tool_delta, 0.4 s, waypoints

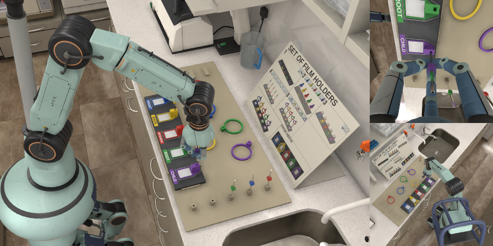R 28 973 759, -1 100 5, 99 2 -14, 0, tips 0 -10 145, 6 5 144, -4 2 143. Base. Camera 1086, -1 74 68, 100 1 0

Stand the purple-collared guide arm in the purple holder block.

R498501504499501503500t500503499i498495498m501500500 B500500500
